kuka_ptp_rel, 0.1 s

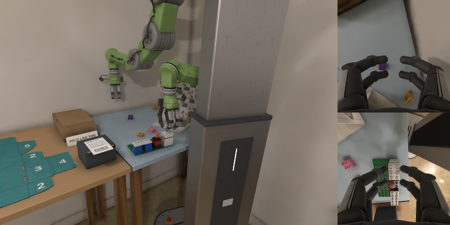R joints -86 -9 27 83 135 126 28, 105 168 101, 0 0 -100, -97 -24 0, 28, tips 19 -22 146, 18 22 146, -18 22 146, -18 -23 146. L joints 20 15 28 52 140 117 -61, 541 367 123, -1 0 -100, 100 -4 -1, 23, tips 19 19 130, 18 -20 130, -18 -19 131, -18 19 131. Torso joints 839. Base. Camera -695 445 467, 89 -31 -34, -32 -95 3

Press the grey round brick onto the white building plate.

R: PTP_REL {A1 1.60, A2 -3.61, A3 1.61, A4 3.15, A5 -1.14, A6 1.77, A7 -1.94}
R: GRIP(22.9)
R: SET_thumb({thumb_x 0.0, thumb_y -3.9, thumb_z 1.9})
R: SET_index({index_x 0.0, index_y 6.5, index_z 1.9})
R: SET_middle({middle_x 0.0, middle_y 6.3, middle_z 1.9})
R: SET_ring({ring_x 0.0, ring_y -6.5, ring_z 2.1})
L: GRIP(22.8)
